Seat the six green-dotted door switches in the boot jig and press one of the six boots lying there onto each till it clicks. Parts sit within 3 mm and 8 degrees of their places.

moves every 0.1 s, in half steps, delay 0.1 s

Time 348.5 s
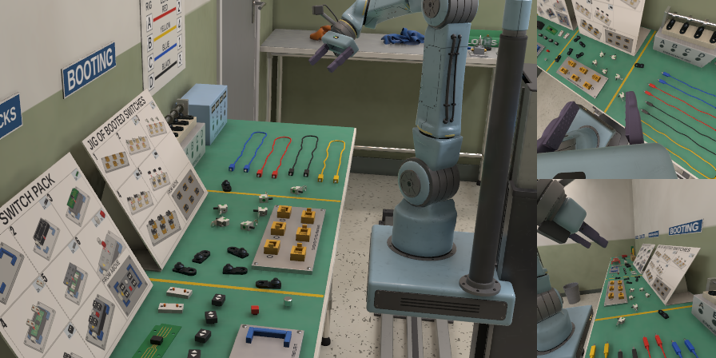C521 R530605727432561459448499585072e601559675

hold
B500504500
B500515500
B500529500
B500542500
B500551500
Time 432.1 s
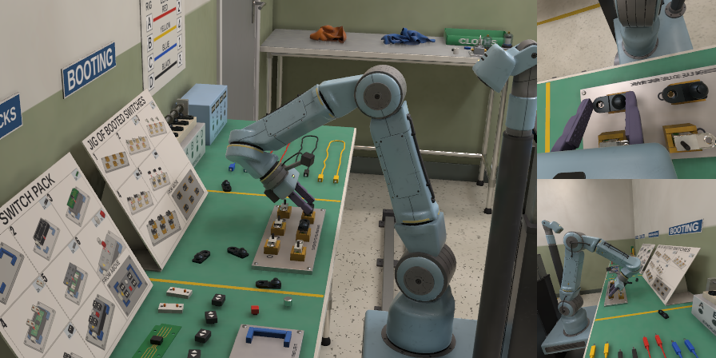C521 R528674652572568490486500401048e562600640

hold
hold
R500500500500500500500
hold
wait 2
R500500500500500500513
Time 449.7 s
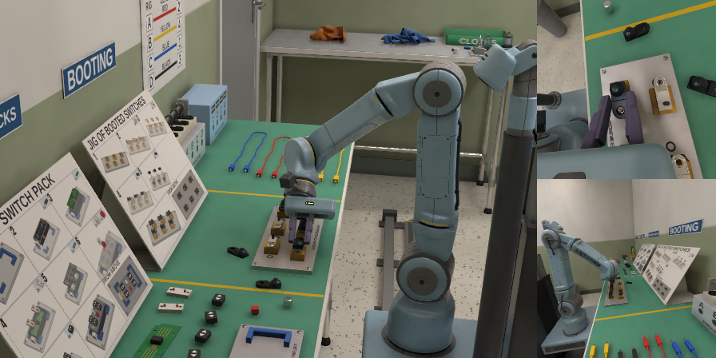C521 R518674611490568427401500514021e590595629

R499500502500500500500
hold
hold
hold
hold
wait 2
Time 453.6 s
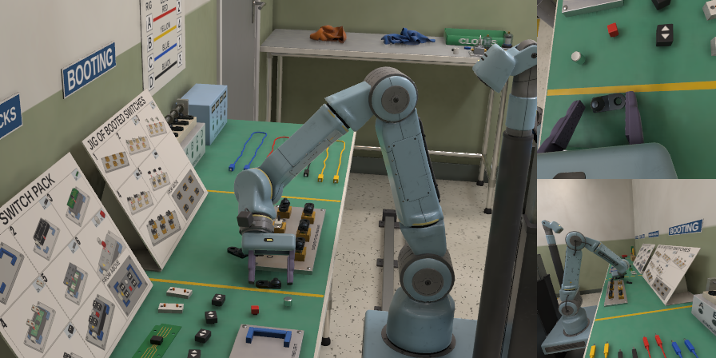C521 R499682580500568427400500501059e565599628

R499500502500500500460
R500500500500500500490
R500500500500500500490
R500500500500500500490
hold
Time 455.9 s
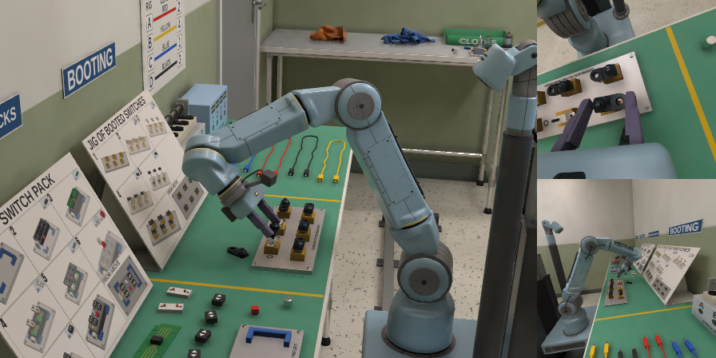C521 R506667605569571486478502402048e547606634

hold
hold
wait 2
R500504500
R497510501498502499500
R497512501
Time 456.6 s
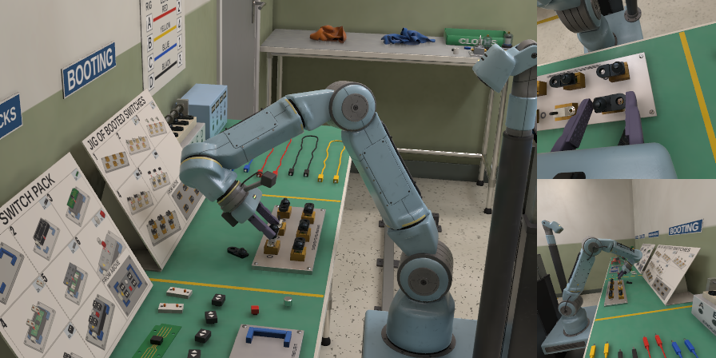C521 R507669607572568490486500401048e545607635

R498510499
R500510500
R500512500
R500512500
R500510500
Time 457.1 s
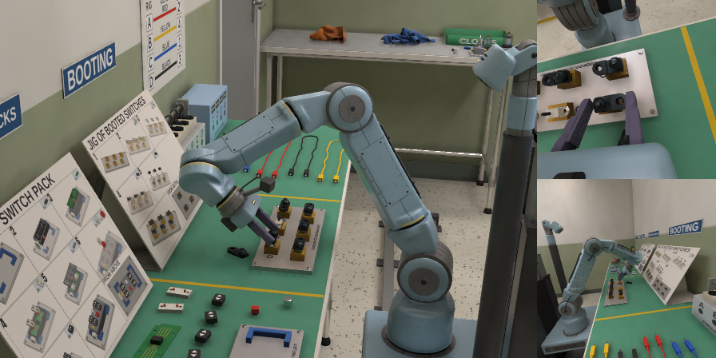C521 R507672607572568489485500401048e543608635

R500510500
R500510500
R500508500
hold
hold
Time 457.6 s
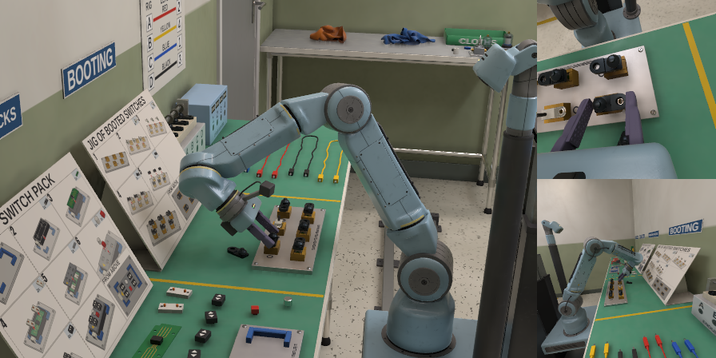C521 R507674607573568490485501401048e542608635

R500500500500500500500
hold
hold
hold
R500500500500500500513
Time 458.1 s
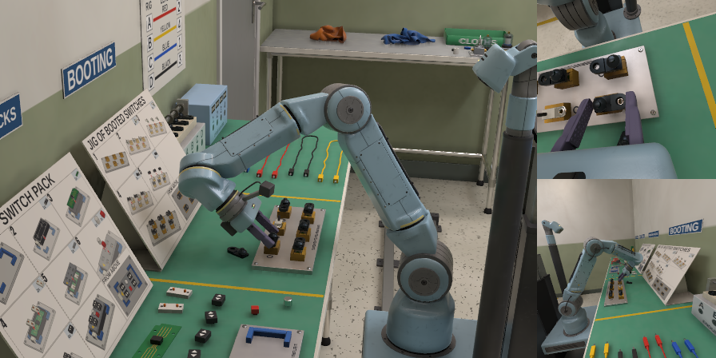C521 R507674607573568490485501401048e543608635

hold
hold
hold
R499498497
R499490494497500501500
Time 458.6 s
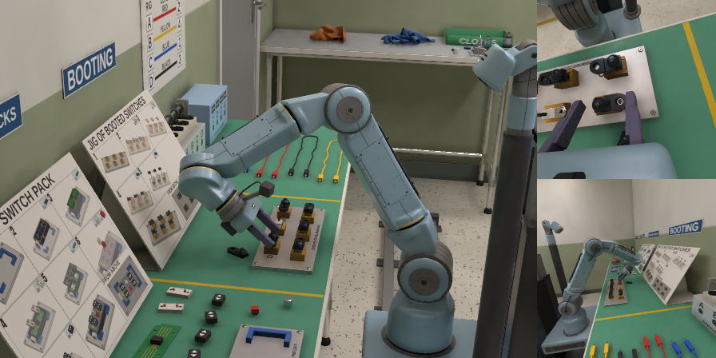C521 R507674607573568490485501401061e542608635

R490484493498506503500
R469478503499524504500
R445484513501544506474
R424502523501560503500
R421520523498562499500
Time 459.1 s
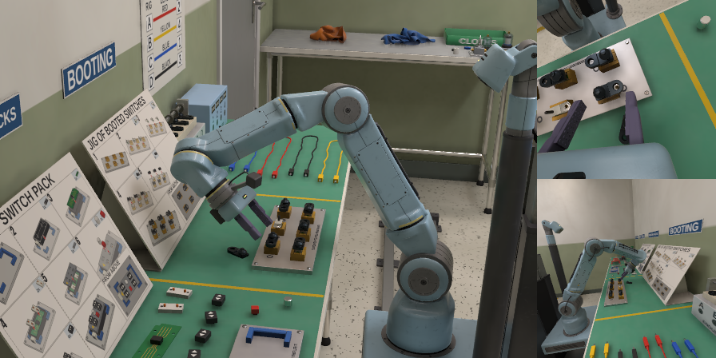C521 R498670608566570473463500407057e542608636

R438536520498548496500
R462534513498532496500
R484522506
hold
hold
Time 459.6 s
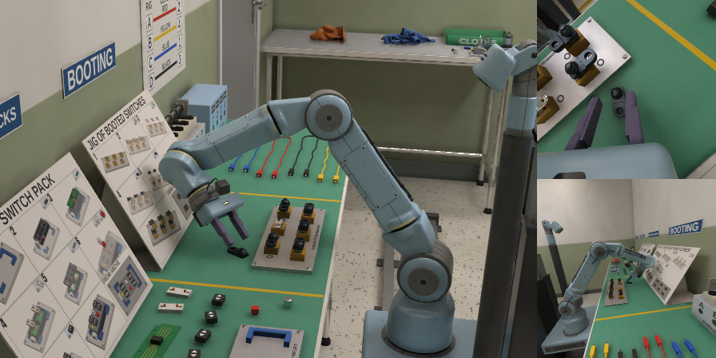C521 R487677612556568453435500424035e535613640

R500500500
R500504500
R502514504500498500500
R504522508500496500500
R503524507
R501520503
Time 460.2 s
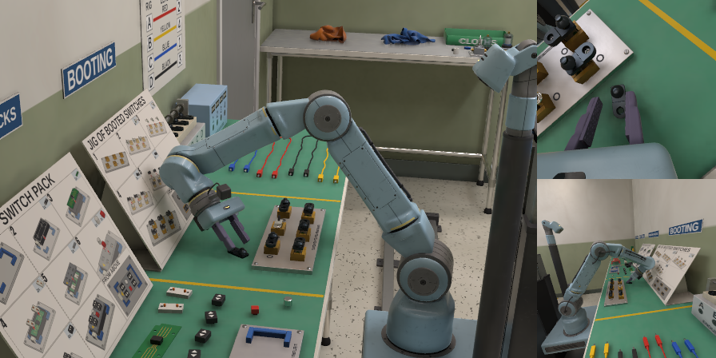C521 R487680613557568454437500423035e534614640

R499512502
hold
R500502500
R500500500500498500465
R500500500
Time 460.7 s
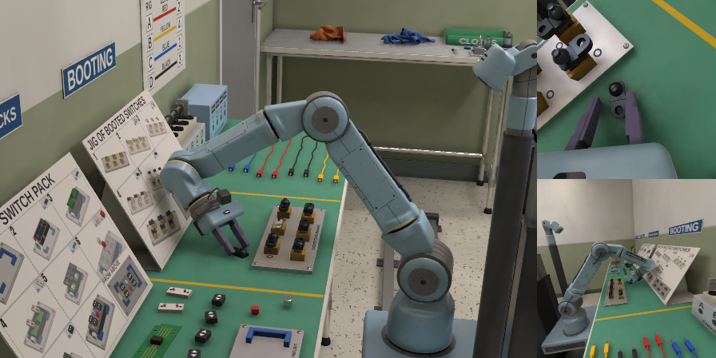C521 R487682613557568454437500422035e533614640

hold
hold
hold
hold
hold
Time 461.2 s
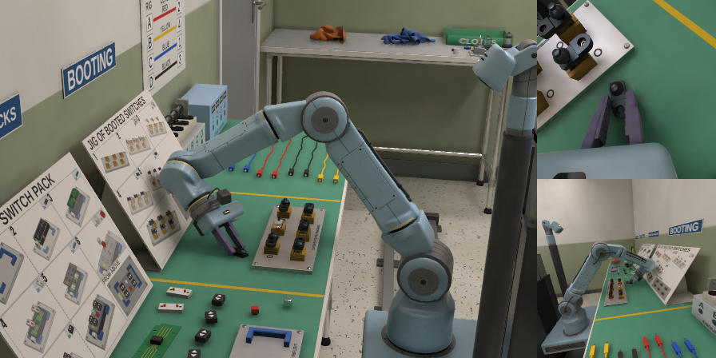C521 R487682613557568454438500422021e533615640

hold
R508476503500490510500
R514452507500476522500
R524448511503458531500
R526460515504442537500
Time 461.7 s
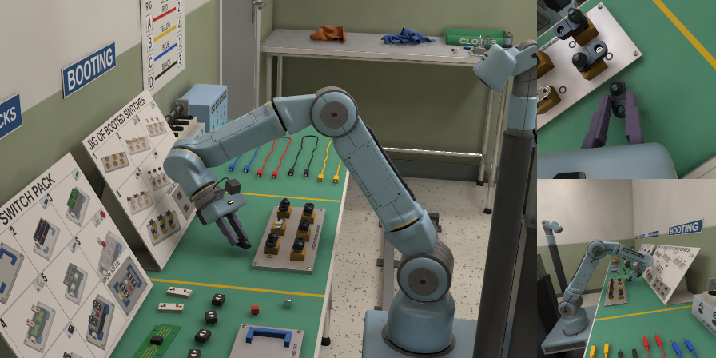C521 R489676615555574461448494415021e538612640

R532468517507432536500
R534476521509430533500
R535484524511428527500
R536486525512426521500
R533488525515424513500
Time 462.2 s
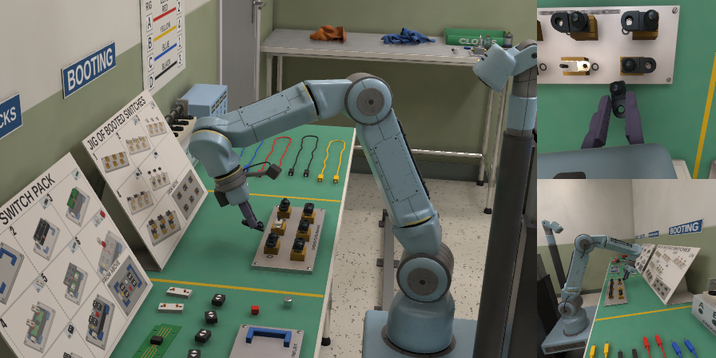C521 R498669620542591500513494401021e553603635

R531488529517426507500
R532488531520426502500
R532488531522426496500
R531490533525426488500
R528492536527430485500
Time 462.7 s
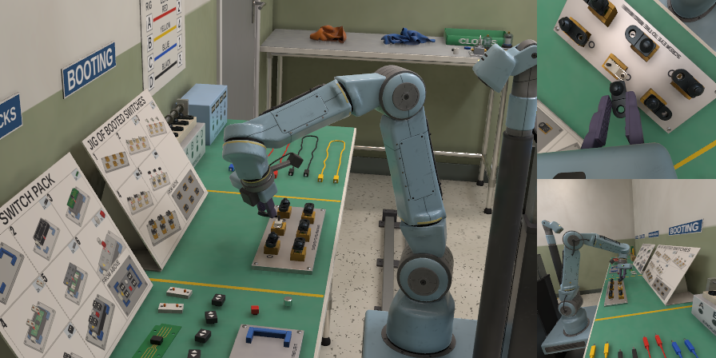C521 R507665628526587541575509434021e568598629

R524496536528436480500
R522502532529442476500
R517518524525456478500
R512528518517470485500
R506522509508484491500
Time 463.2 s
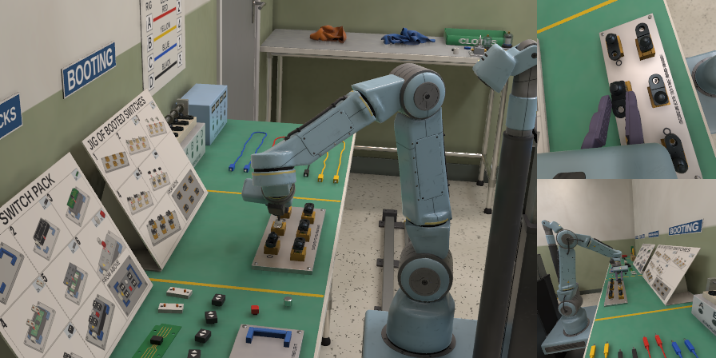C521 R513667636511570570598502482021e577596626

hold
hold
hold
R498502499
R498506499502502501500
R497510498
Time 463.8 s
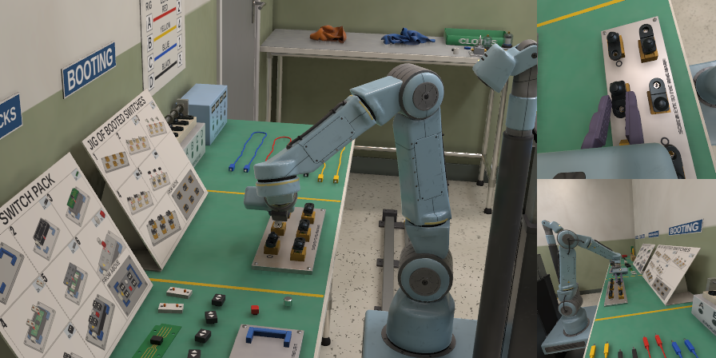C521 R513669637510568572599500486021e576596626

R498512499
R497512501
R499510502
R500510500
R500510500
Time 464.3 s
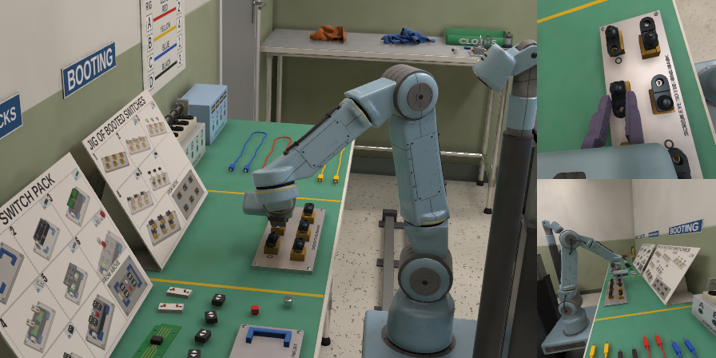C521 R513672637510568573599500486021e574596626

R500510500
R500510500
R500510500
hold
hold
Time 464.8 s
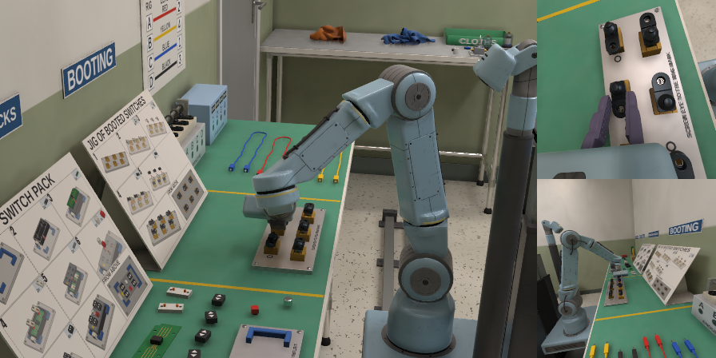C521 R512674637510567573599501486021e572597626

R500500500500500500500
hold
hold
hold
R500500500500500500513
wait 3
